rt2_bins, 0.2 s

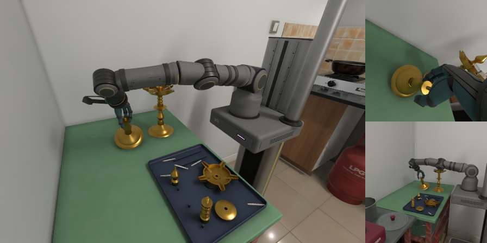R 580 -125 143, 0 -1 -100, -56 -83 1, 33, tips 13 16 105, 18 62 105, 3 61 105. Base. Camera 664 483 467, -44 -76 -48, -88 48 4

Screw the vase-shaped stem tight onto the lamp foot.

0 128 128 128 128 128 128 160 128 128 128 128 128 128 128 128 128 128 128 128
